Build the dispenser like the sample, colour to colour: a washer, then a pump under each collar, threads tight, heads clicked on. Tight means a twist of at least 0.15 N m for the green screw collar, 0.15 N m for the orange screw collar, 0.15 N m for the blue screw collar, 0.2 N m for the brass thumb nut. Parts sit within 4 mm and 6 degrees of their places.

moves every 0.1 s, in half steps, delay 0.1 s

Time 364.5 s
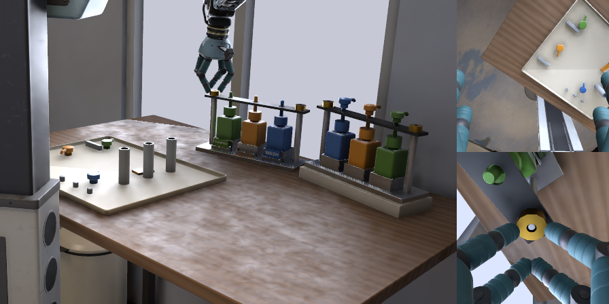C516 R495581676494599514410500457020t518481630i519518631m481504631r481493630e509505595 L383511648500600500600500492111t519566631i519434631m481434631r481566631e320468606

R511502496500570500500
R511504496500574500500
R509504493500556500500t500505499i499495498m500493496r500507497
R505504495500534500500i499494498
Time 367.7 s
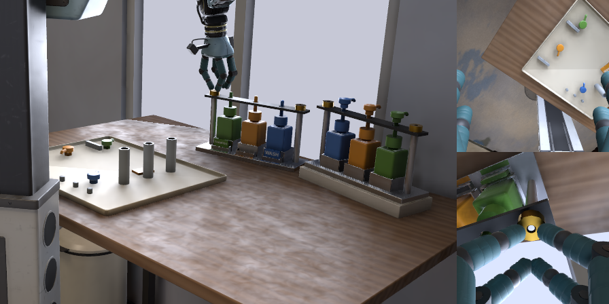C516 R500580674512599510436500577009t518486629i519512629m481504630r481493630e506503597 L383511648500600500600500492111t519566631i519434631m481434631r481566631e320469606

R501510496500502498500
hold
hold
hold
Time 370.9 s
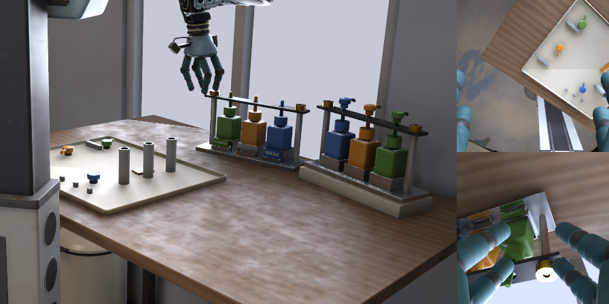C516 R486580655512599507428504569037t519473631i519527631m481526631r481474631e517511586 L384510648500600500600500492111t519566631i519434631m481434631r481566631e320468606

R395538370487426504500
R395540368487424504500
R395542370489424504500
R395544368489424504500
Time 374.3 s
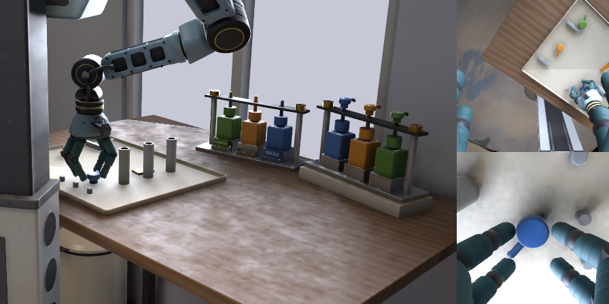C516 R432617588500600500419500441027t519479631i519522631m481523631r481477631e502533584 L383511648500600500600500492111t519566631i519434631m481434631r481566631e320468606

Rt500506500i500495500m500495500r500504500
Rt500501500i500501500m500495500r500504501
Ri500500499m500495500r500504500
Rm500495500r500504500
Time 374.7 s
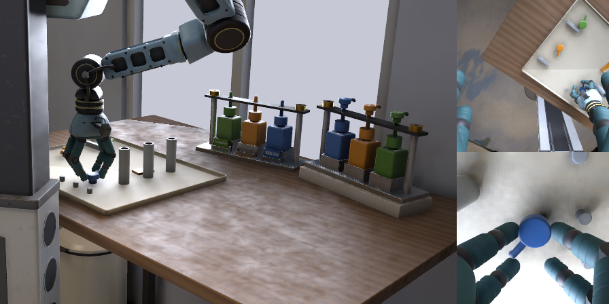C516 R432617588500600500419500441025t519481632i519523631m481517631r481481631e502533584 L383511648500600500600500492111t519566631i519434631m481434631r481566631e320468606

Ri500499500m500495500r500505500
Ri500500501m500495500r500505500
Rm500495500r500505500
Rm500495500r500505500
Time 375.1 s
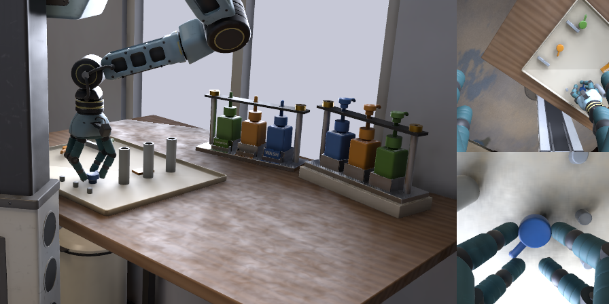C516 R432617588500600500419500441026t519481632i519523632m481512631r481486631e502533584 L383511648500600500600500492111t519566631i519434631m481434631r481566631e320468606

Ri500500499m500495500r500505500
Rm500495500r500505500
Rm500495500r500505500
Rr500505500
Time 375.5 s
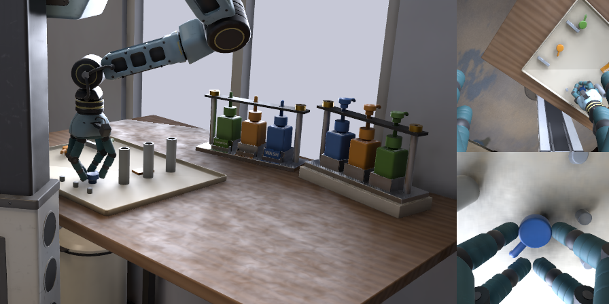C516 R432617588500600500419500441026t519481632i519523631m481506631r481492631e502533584 L383511648500600500600500492111t519566631i519434631m481434631r481566631e320468606

Rt500504499i500496500m500497499r500503499
Rt500508497i500489497m500491495r500509495
Rt500512496i500483495m500485492r500515492
Rt500511496i500483494m500484491r500515492
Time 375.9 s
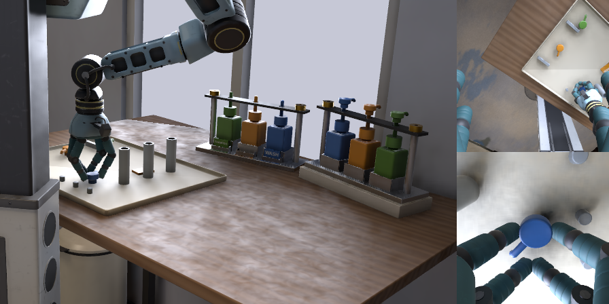C516 R432617588500600500419500441022t519483631i519522631m481505631r481493631e502533584 L383511648500600500600500492111t519566631i519434631m481434631r481566631e320468606

R502484500500498500500i500483494
R508456501500496500500
R523420510500484500500e536452514
R548390520500466500500e561422514
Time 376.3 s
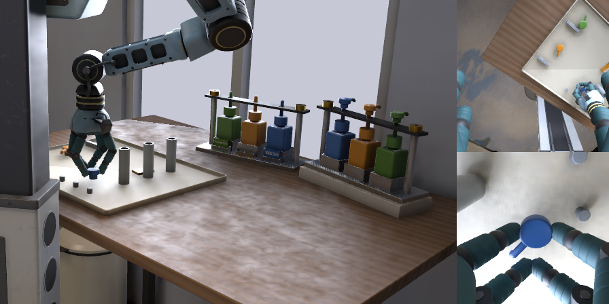C516 R433611589500600500420500440021t519484631i519522631m481504630r481494630e504531585 L383511648500600500600500492111t519566631i519434631m481434631r481566631e320468606

R578378534500446500500
R602380544500428500500
R621392552498416500500
R633404557500406498500
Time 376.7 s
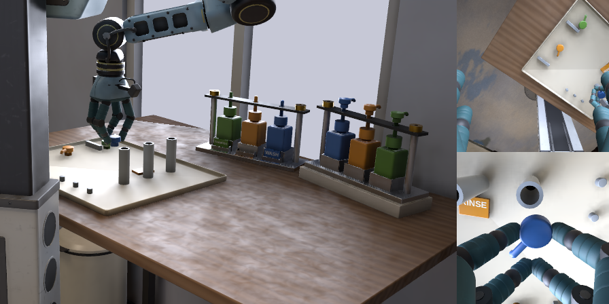C516 R447593595500600500445500417021t519484631i519522631m481504630r481494630e518514583 L383511648500600500600500492111t519566631i519434631m481434631r481566631e320468606

R640416563500402498500
R644426565500398498500
R647434568500394500500
R649440568500392500500
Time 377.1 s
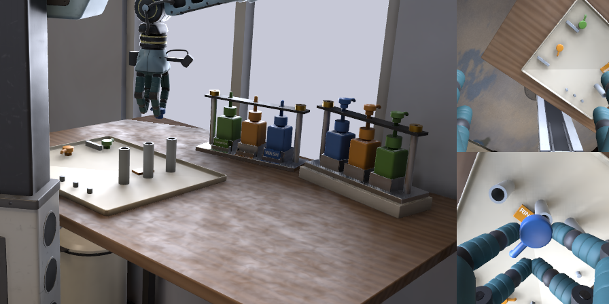C516 R469580606500600500496500400021t519484631i519522631m481504630r481494630e532500569 L384511648500600500600500492111t519566631i519434631m481434631r481566631e320468606

R653448569500392500500
R653452569500390498500
R655458571500390498500
R655462571500388498500
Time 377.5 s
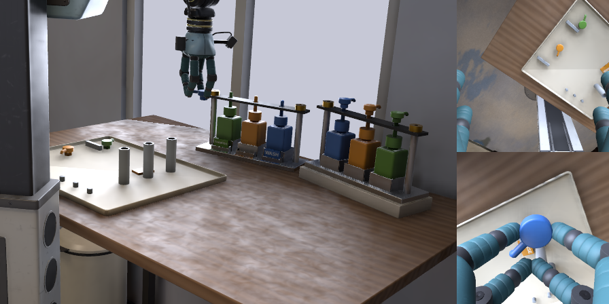C516 R493572617499600500552500415021t519484631i519522631m481504630r481494630e536495558 L384511648500600500600500492111t519566631i519434631m481434631r481566631e320468606

R657466571502388498500
R657470571502388498500e501486506
R657476571502388498500
R657480571502388498500
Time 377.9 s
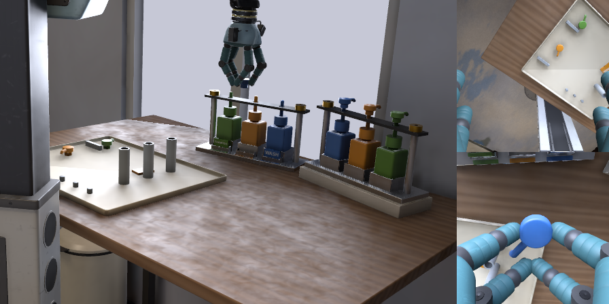C516 R518567629499600500592501460021t519484631i519522631m481504630r481494630e537493557 L384511648500600500600500492111t519566631i519434631m481434631r481566631e320468606

R644490563500396498500
R619500553502414498500
R583508537503438496500
R545508521503464496500
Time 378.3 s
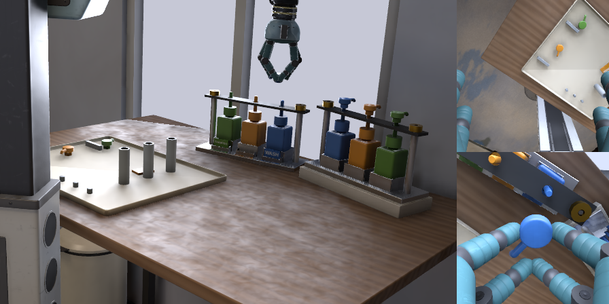C516 R539566639498600500600502509021t519484631i519522631m481504630r481494630e535493564 L384511648500600500600500492111t519566631i519434631m481434631r481566631e320468606

hold
hold
hold
hold
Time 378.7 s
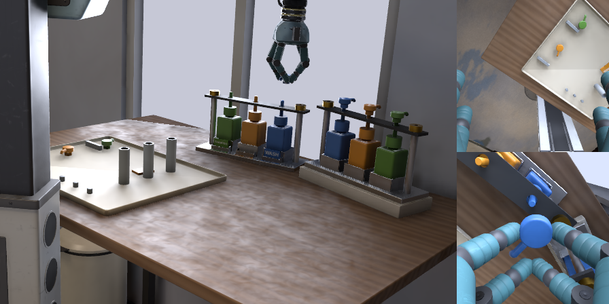C516 R541566640500600500599500516021t519484631i519522631m481504630r481494630e534494565 L384510648500600500600500492111t519566631i519434631m481434631r481566631e320468606

hold
hold
R496500497
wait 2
R496500497
hold
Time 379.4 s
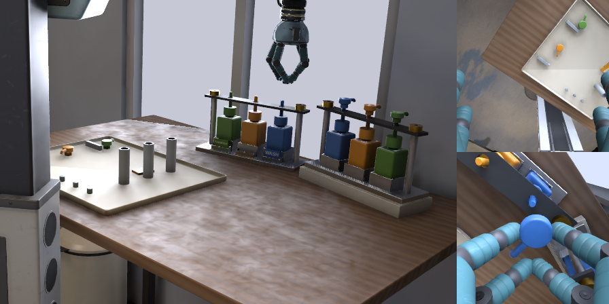C516 R541566640500600500599500516021t519484631i519522631m481504630r481494630e534494565 L384511648500600500600500492111t519566631i519434631m481434631r481566631e320468606

hold
R493516505499498496500t500516494i500472488m500476485r500524486
R488530510499496494500t500525487i500461477m500466473r500535474
R488548512t500526486i500460475m500465471r500536472
R491554507501496496500m500464471
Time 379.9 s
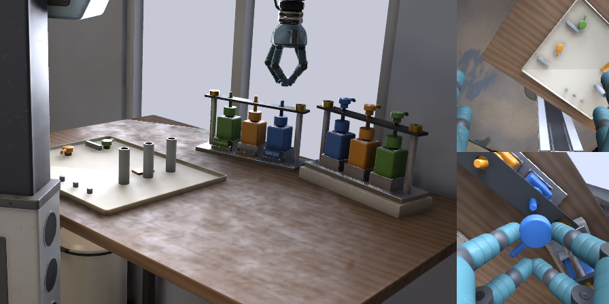C516 R540570641502600500598498517020t519484630i519521631m481504630r481494630e533495567 L384511648500600500600500492111t519566631i519434631m481434631r481566631e320468606

R496550501
R498540498t500525487
R498530498
R498526498500500500500
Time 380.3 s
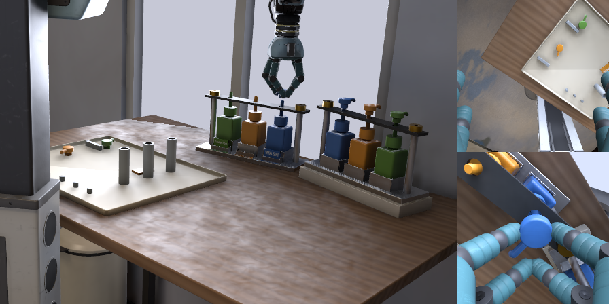C516 R540578642503600500598497518020t519485630i519521630m481504630r481494630e532497569 L384511648500600500600500492111t519566631i519434631m481434631r481566631e320468606

R498524498
R496524497
R496528497
R498532498
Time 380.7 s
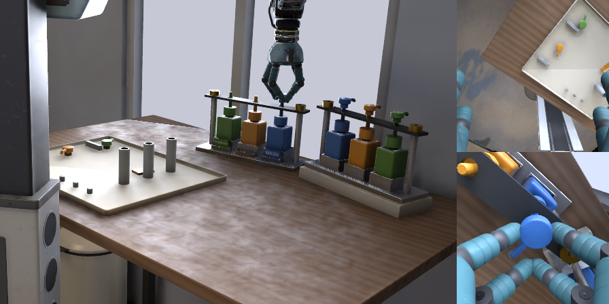C516 R540579642503600501598497518020t519485630i519521630m481504630r481494630e532498570 L383510647500600500600500492111t519566631i519434631m481434631r481566631e320468606

hold
Rt500525487i500460477
R498514498
R500504498
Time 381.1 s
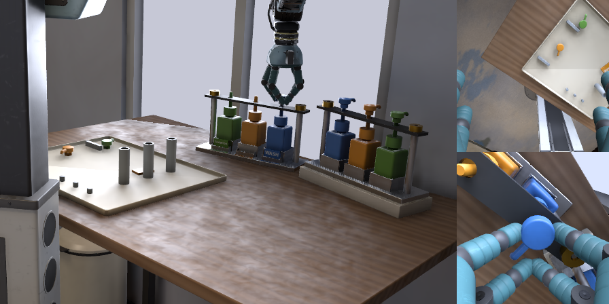C516 R540580642503600501598497518020t519486629i519522630m481504630r481494630e531499570 L383511647500600500600500492111t519566631i519434631m481434631r481566631e321469606

R500496498
R501490496
R501494496
R499498496
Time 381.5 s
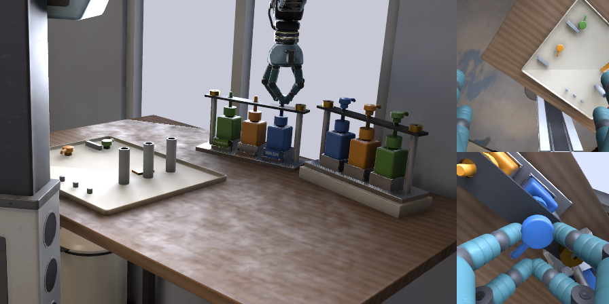C516 R540580642503600500598497518020t519486629i519522630m481504630r481494630e532498570 L384511648500600500600500492111t519566631i519434631m481434631r481566631e320469606

hold
hold
hold
hold
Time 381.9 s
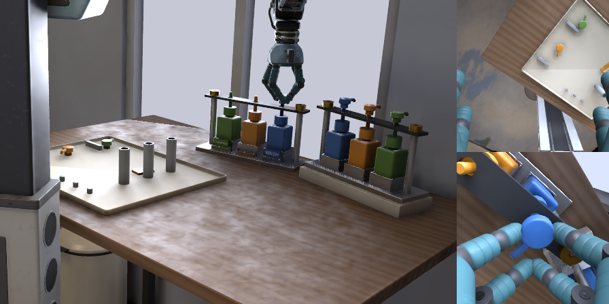C516 R540580642503600500598497518020t519486629i519522630m481504630r481494630e532498570 L384510648500600500600500492111t519566631i519434631m481434631r481566631e320468606

R498494500
R498488498
hold
hold
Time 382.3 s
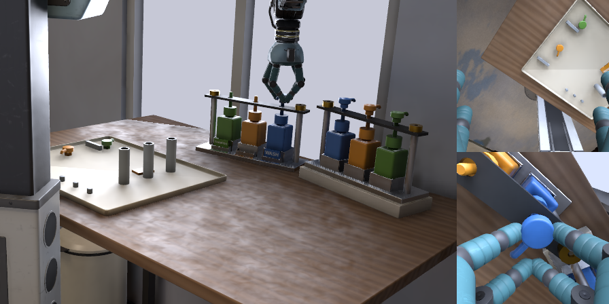C516 R540579642503600500598497518020t519486629i519522630m481504630r481494630e532498570 L384511648500600500600500492111t519566631i519434631m481434631r481566631e320468606

R496496497
hold
hold
hold
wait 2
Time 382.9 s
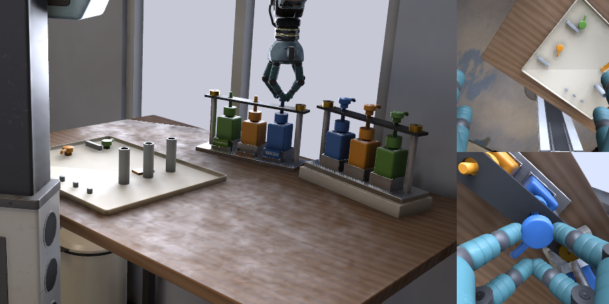C516 R540578642503600500598497518020t519486629i519522630m481504630r481494630e532498569 L384511648500600500600500492111t519566631i519434631m481434631r481566631e320468606

R498498498
hold
R498498498
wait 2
R496508497
R496516497
R498516498
R498510498
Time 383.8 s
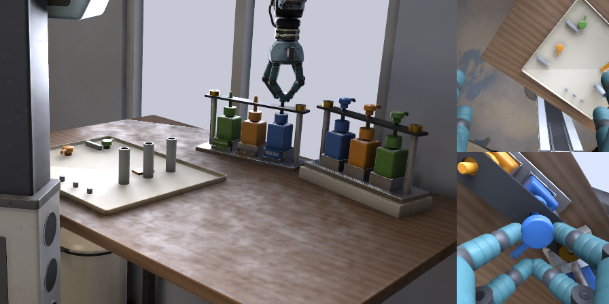C516 R540579642503600500598497518020t519486629i519522630m481504630r481494630e532498570 L384511648500600500600500492111t519566631i519434631m481434631r481566631e320468606

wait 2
Rt500519491i500468485m500472480r500528481
Rt500507498i500488497m500489495r500511495
Rt500499500i500501500m500501500r500499500
Rt500497500i500503500m500503500r500497500
Rt500495500i500504500m500505500r500495500
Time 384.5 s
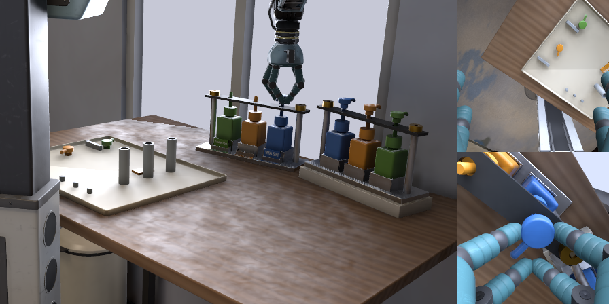C516 R540580642503600500598497518024t519484630i519525631m481506631r481492631e532498570 L384511648500600500600500492111t519566631i519434631m481434631r481566631e320468606

Rt500487501i500512500m500520500r500482500
Rt500487501
Rt500494501i500504500m500515500r500486500
Ri500497501
